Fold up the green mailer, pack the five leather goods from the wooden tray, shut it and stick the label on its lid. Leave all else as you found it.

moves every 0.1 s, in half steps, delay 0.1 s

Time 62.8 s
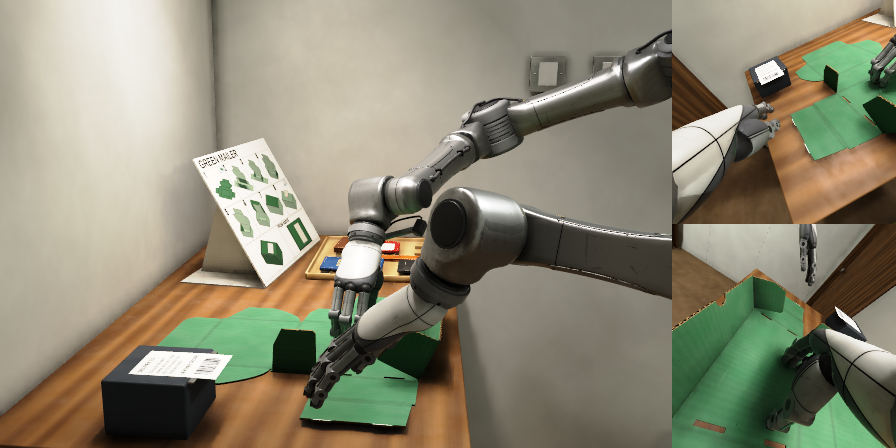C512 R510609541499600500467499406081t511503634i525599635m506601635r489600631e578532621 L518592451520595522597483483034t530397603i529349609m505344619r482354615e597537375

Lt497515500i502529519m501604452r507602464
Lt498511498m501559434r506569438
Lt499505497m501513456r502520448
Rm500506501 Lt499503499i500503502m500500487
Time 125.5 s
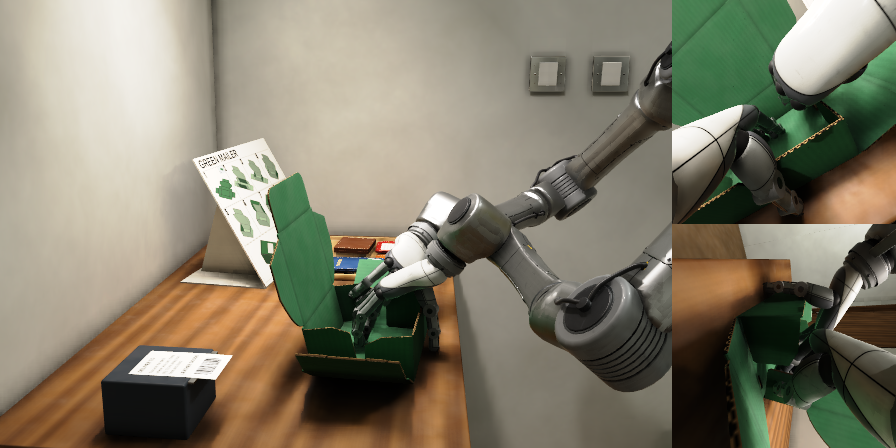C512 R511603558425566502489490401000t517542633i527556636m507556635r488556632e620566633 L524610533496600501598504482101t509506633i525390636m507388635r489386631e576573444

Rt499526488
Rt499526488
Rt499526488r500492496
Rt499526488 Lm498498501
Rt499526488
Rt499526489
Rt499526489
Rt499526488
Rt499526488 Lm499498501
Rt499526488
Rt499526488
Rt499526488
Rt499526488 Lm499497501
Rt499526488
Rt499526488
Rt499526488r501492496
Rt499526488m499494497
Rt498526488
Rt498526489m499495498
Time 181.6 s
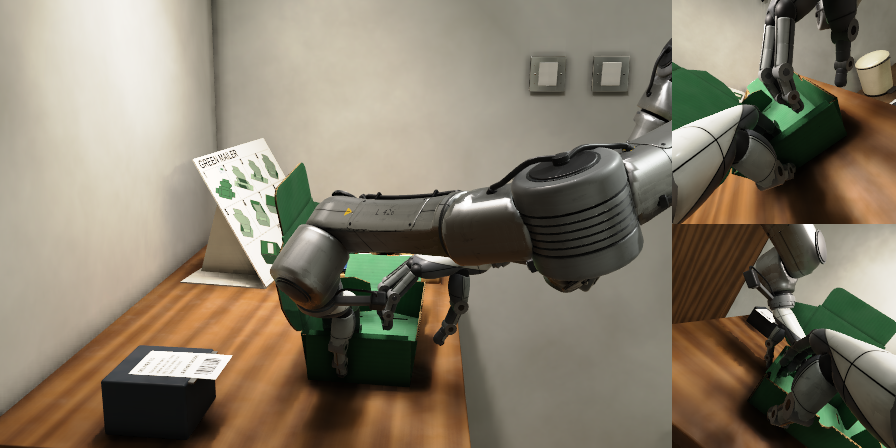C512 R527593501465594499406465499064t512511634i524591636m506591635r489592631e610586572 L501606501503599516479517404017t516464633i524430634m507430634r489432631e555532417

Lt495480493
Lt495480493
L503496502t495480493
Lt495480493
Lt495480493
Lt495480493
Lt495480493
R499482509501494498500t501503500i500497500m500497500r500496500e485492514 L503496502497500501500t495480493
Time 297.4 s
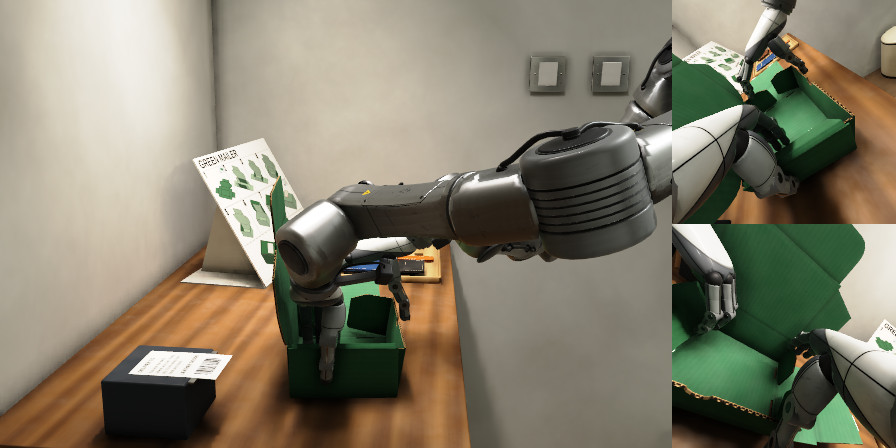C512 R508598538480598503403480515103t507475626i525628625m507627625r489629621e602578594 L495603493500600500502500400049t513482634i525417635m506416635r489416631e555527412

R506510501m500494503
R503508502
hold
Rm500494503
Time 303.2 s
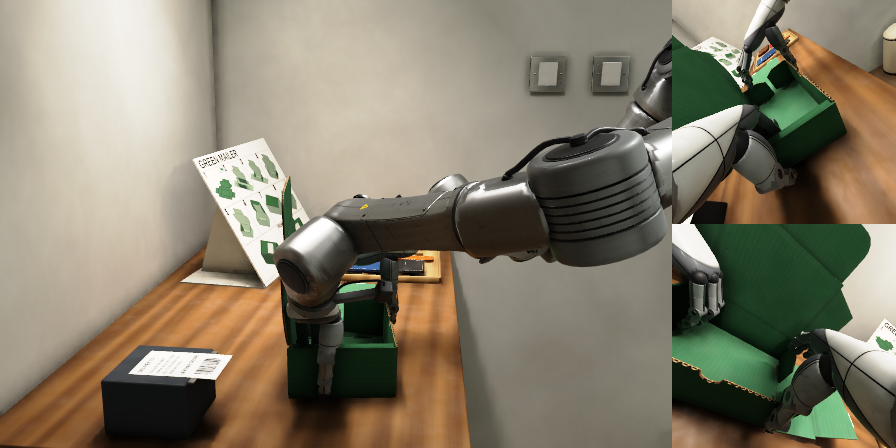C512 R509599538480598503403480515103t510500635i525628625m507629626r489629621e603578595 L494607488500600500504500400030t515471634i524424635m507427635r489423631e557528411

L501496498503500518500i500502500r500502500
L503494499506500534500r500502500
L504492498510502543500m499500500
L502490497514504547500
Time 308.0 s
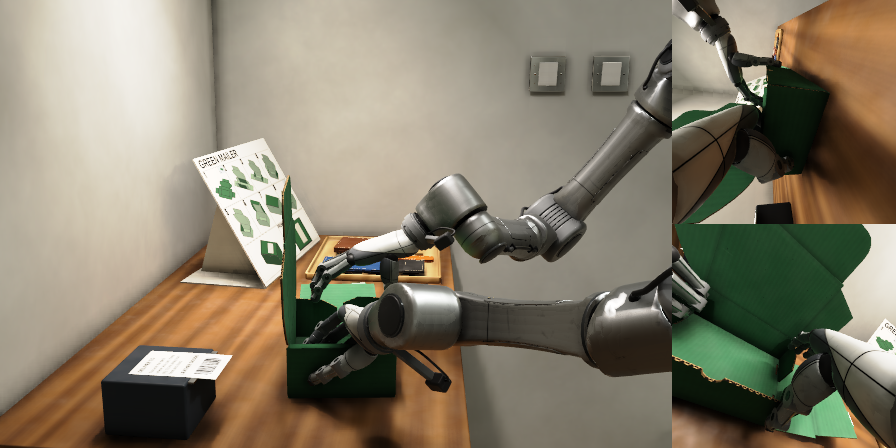C512 R509599538481598503403480515103t510501635i525628625m507630626r489629621e602578595 L491604487430569519489516402005t518455633i524434634m506433634r489432631e581549393

Rt501507501 Lt498484493
Lt498484493r500503499
Rt501506501 Lt498484493
Lt498484494i500504499
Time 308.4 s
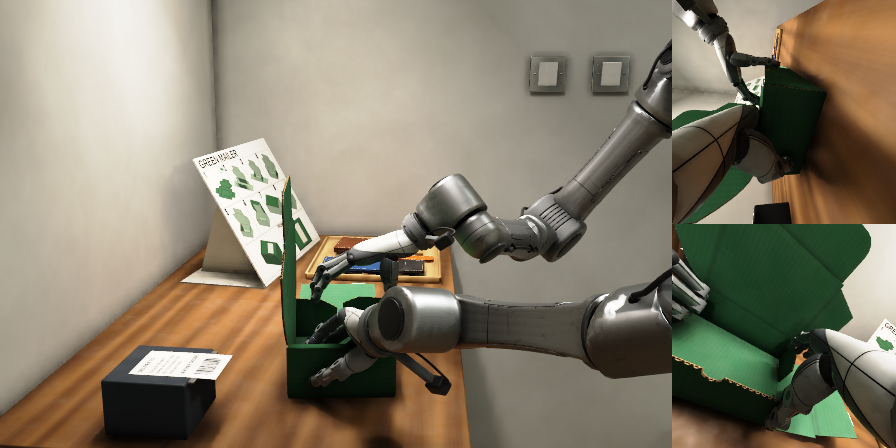C512 R509599538481598503403480515103t511502636i525628625m507630626r489629621e602578595 L491605487430569519489516402005t518455632i524434634m506433634r488432630e581549394

Lt498484494
Lt497484494
Lt497484493
L501516505t497484493
L501520505t497484493
L502522504t501483493i499506498m500504499r501501500
L502524504t501483493
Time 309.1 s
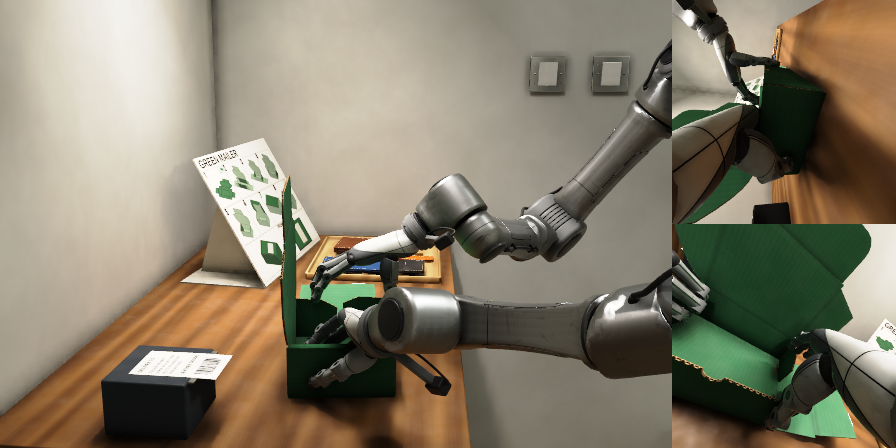C512 R509599538481598503403481515103t511502636i525628625m507630626r489629621e602578595 L491605487430569519489516402005t518455632i525434634m506433634r488432630e581549394

L502524504t501483493
L502524504t501483493
Lt501483493
Lt501483493
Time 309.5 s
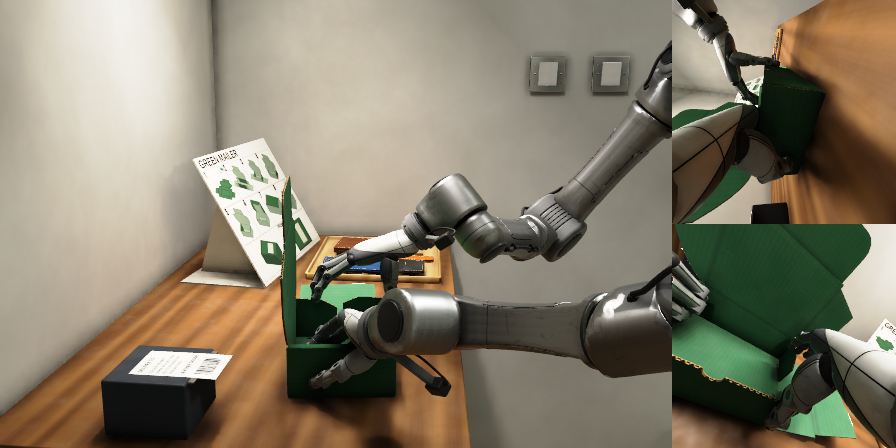C512 R509599538481598503403481515103t511503636i525628625m507630626r489629621e602578595 L491606487431570519489516402005t518455632i524434634m506433634r489432631e581549394

Lt501483493
Lt501483493
Lt501483493
Lt501483493
Lt501483493
Lt501483493
Lt501483493
Lt501483493
Lt501483493
Lt501483493
Lt501483493
Lt501483493
Lt501483493
Lt501483493
Lt501483493
Lt501483493
Lt501483493
Lt501483493
Lt501490497i500503499m500502500r500501500
Lt500499500i500501500m500501500r500501500
Lt500501500i500499500m500499500r500499500
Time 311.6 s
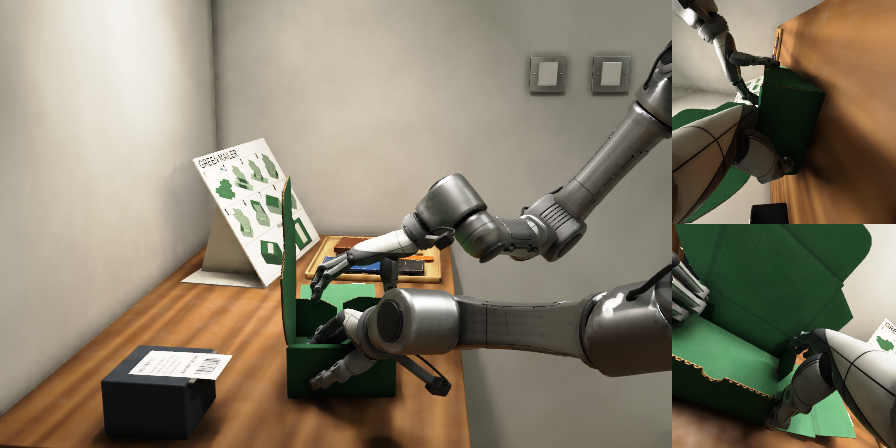C512 R509599538481598503403481515103t511503636i525628625m507630626r489629621e602578594 L492606487431570519490517402006t518455633i524434634m506433634r489432631e581549394

hold
L501520503t500499499i500498500m500498500r500498500
Lt500499499r500498500
Lt500503499i500495500m500495500r500495500
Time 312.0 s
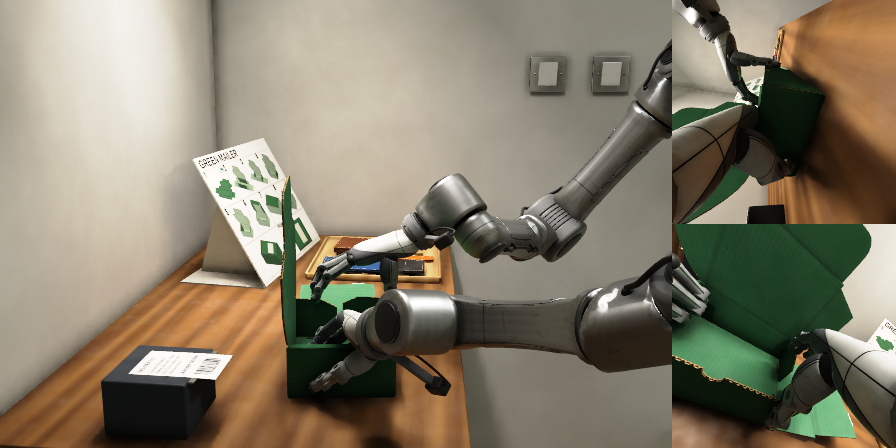C512 R509599538481598503403481515103t511503636i525628625m507630626r489629621e602578594 L492606487433571520490517402010t517458633i524433634m506432634r489430631e580547394

Lt498513500i500489500m500492500r500493500
Lt497517501i500487501m500494501
Lt498511501i500493501r500498500
Li500500501m501500501r500501500
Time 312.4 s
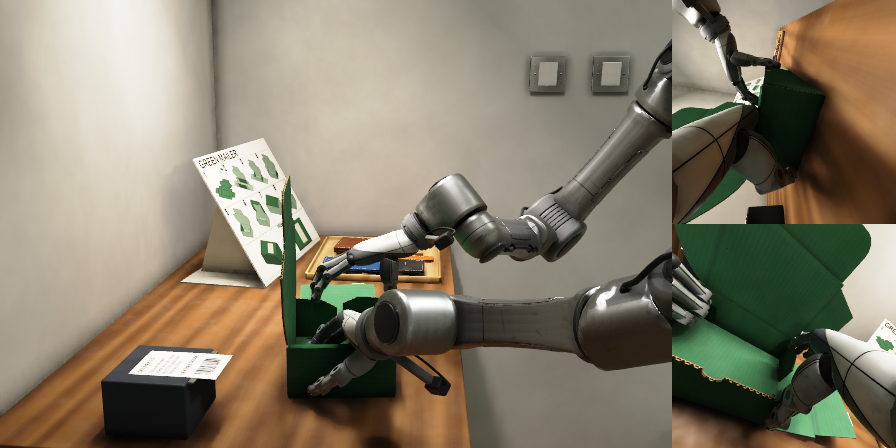C512 R509599538481598503403481515103t511503636i525628625m507630626r489629621e602578595 L492607487433572520489518402034t515472633i524420635m506424635r489423631e579547394

Li500503500
Li500503500m500501500
Li500503500
Li500503500
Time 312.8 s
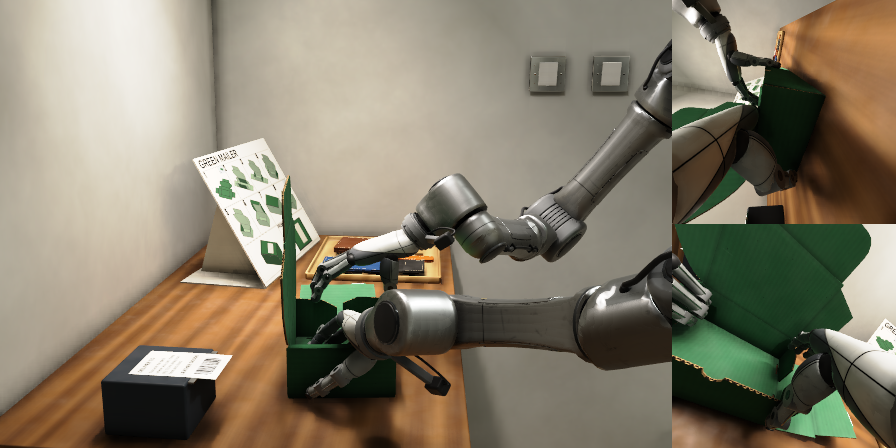C512 R509599538481598503403481515103t511503636i525628625m507630626r489629621e602578595 L492607487433572520489518402034t515474634i524423635m506425636r489425631e579547394

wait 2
L499516502
L499512502
L499510502
L499506502
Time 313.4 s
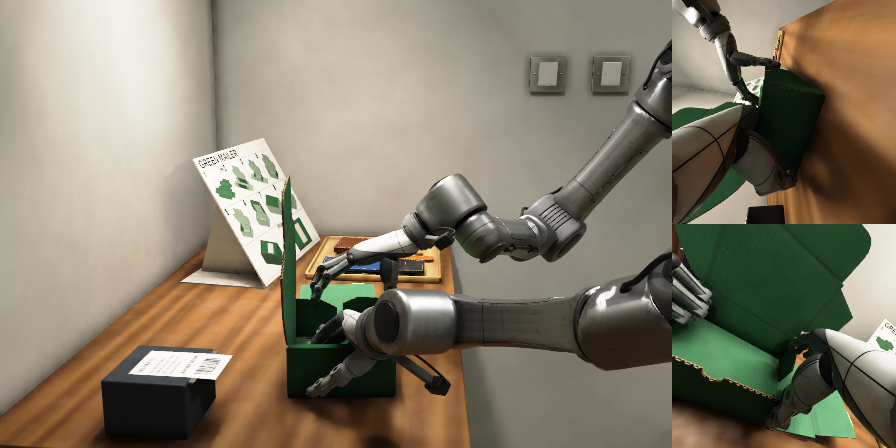C512 R509599538481598503403480515103t511503636i525628625m507630626r489629621e602578595 L492606487433572520489517402032t515474634i524425635m506425636r489425631e579547394

L499504502
L501502503
L502500501
L501498503
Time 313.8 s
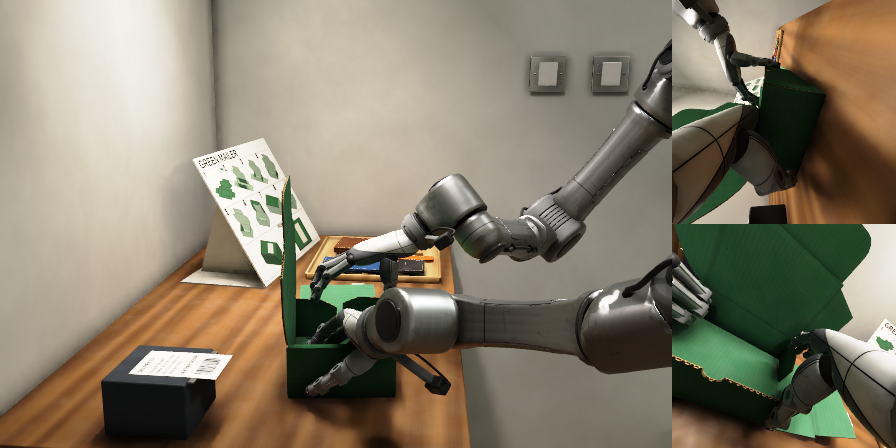C512 R509599538481598503403480515103t511502636i525628625m507630626r489629621e602578595 L492606487432571520489517402032t515474634i524425635m506425636r489425631e580548394

L501496503
L501494503
L502494501
hold
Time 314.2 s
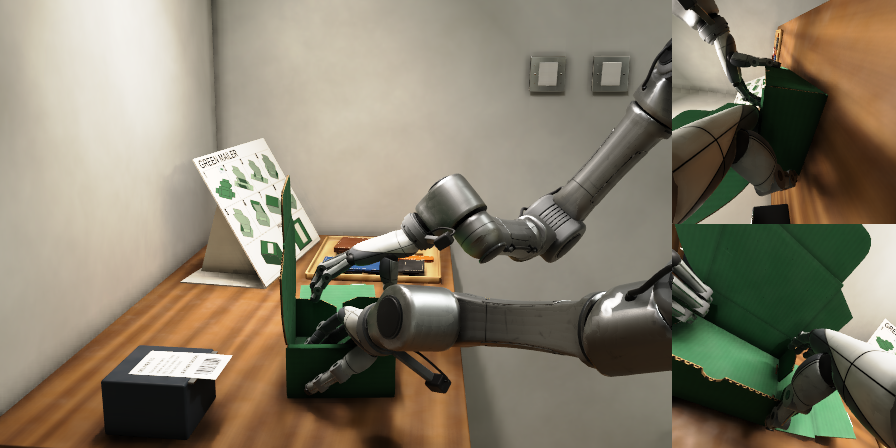C512 R509599538481598503403480515103t511503636i525628625m507630626r489629621e602578595 L492605487431570519489516402032t515474634i524425635m506425636r489425631e581549394

hold
L501498503
hold
hold
L504470505494496478500t500502500i500497500m500497499r500497500
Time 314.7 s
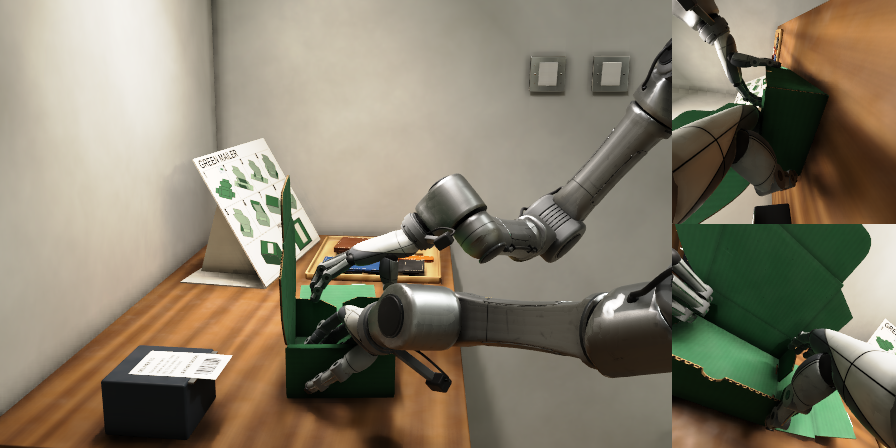C512 R509599538481598503403480515103t511503636i525628625m507630626r489629621e602578594 L492605487431570519489516402032t515474634i524425635m506425636r489425631e581549393

L506446506489492455500m500497499
L509440505487492446500m500498500
L509450505488492445500e432396518
L505454503486494444500
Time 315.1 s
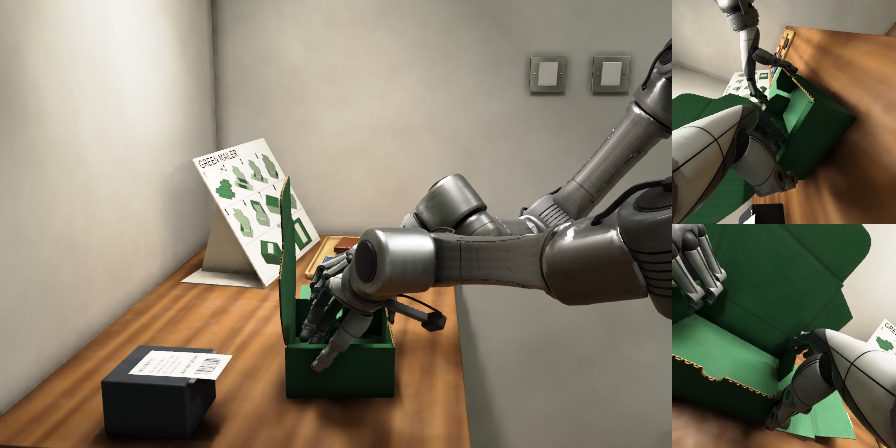C512 R509599538481598503403480515103t511503636i525628625m507630626r489629621e602578594 L494596488454588510498511401037t514475634i524422635m506422635r489422631e571534393

L503458502486496444500
L508462498487498446500
L513468489490500453500
L523488476495500469500
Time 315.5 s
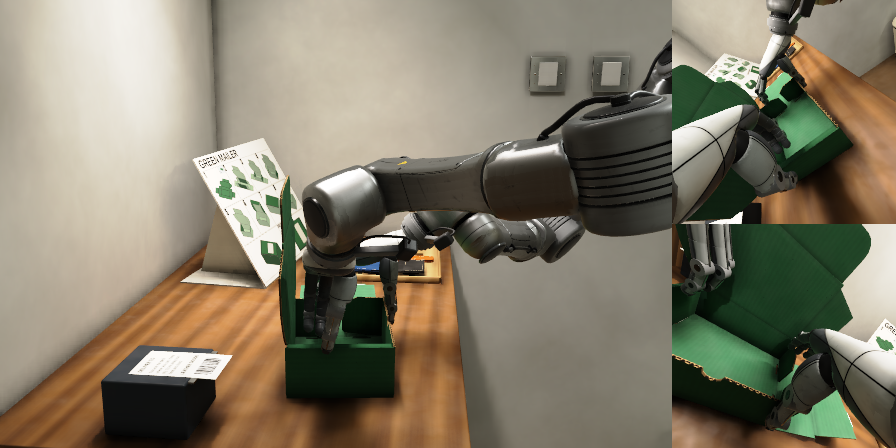C512 R509599538481598503403480515103t511503636i525628625m507630626r489629621e602578594 L496589486490600501504502400037t514476634i524422635m506422635r489422631e560519400

L529510470
L520520477
L507518492
L502518501
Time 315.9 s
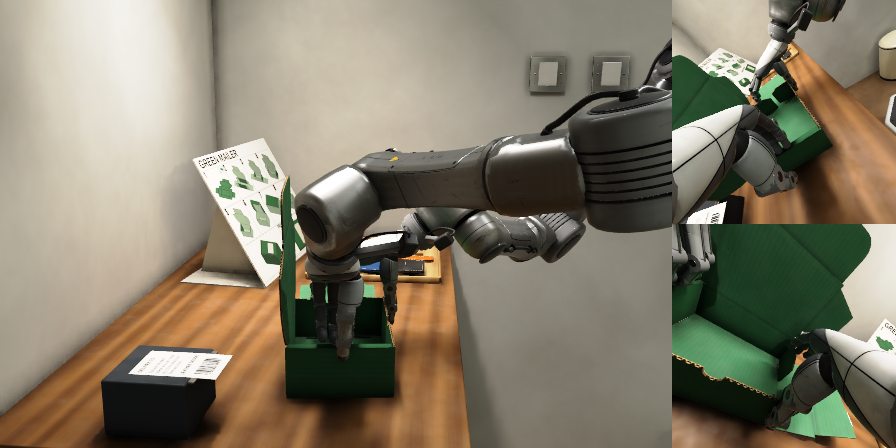C512 R509599538481598503403480515103t511503636i525628625m507630626r489629621e602578594 L501590481499600500504501400037t514476634i524423635m506422635r489422631e561518399

L502520501i501499501
L503520499
Rt501505501 Li501496502
Rt501506501 Li501495502
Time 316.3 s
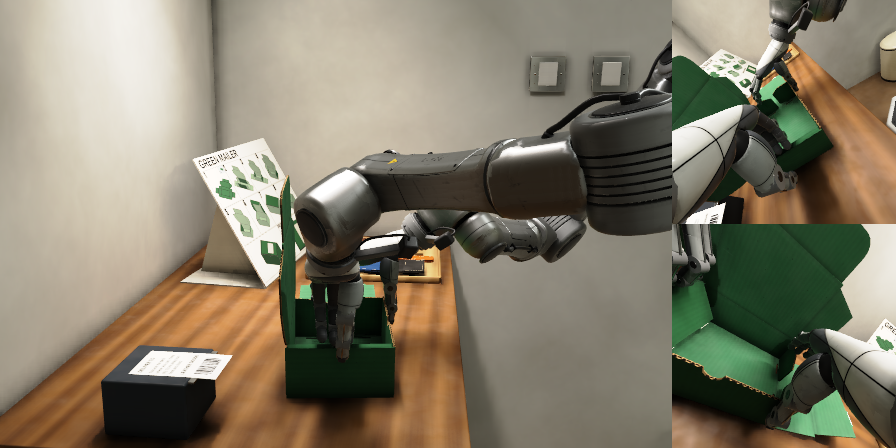C512 R509599538481598503403481515103t511504636i525628625m507630626r489629621e602578594 L500591482499600502504502400034t514476634i525426634m506424635r489422631e561519399

Li501494502m501498501
Li501493502m501497501
Li501492502
L504520498498500499500m500497501
L501520494519500499500i501491502
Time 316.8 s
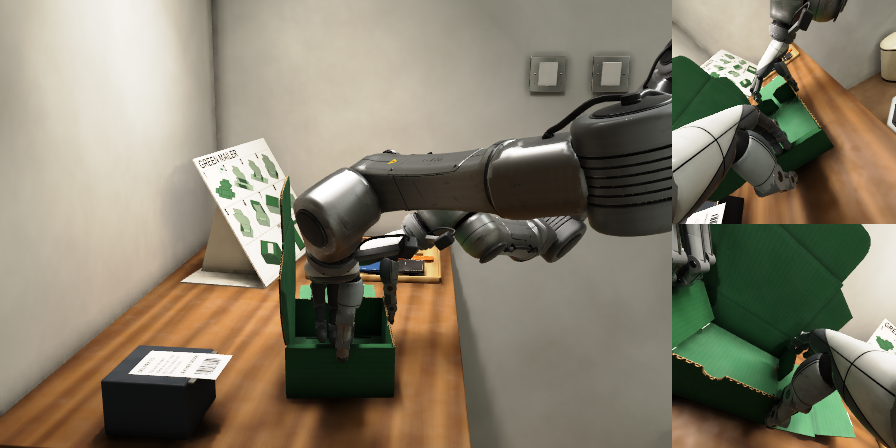C512 R509599538481598503403481515103t511504636i525628625m507630626r489629621e602578594 L500591482499600502504502400035t514476634i525426635m507423635r489422631e561519399

L501520491541502501500
L501522491555500501500i501491502
L500524496559500502500i501491502
L500526500563500504500e541604517
